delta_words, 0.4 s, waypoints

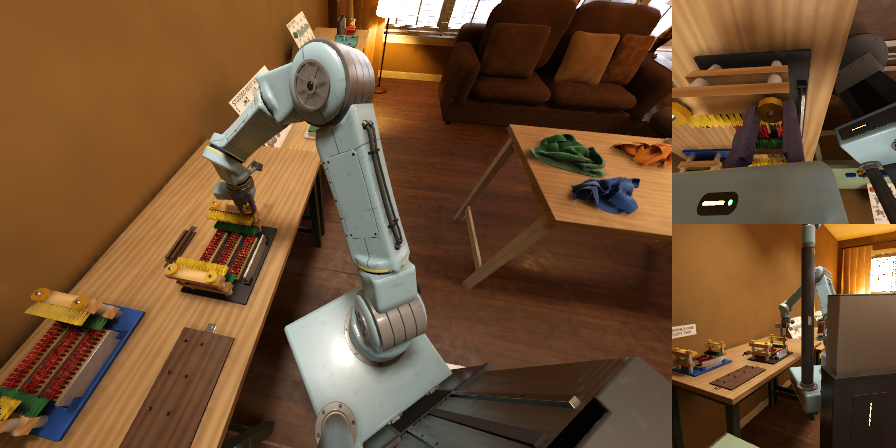R -257 524 441, 0 100 1, 100 0 -3, 27. Camera 1463, 0 81 59, 100 0 0

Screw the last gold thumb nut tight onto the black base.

R left 1 near 2 cw 7 close 26
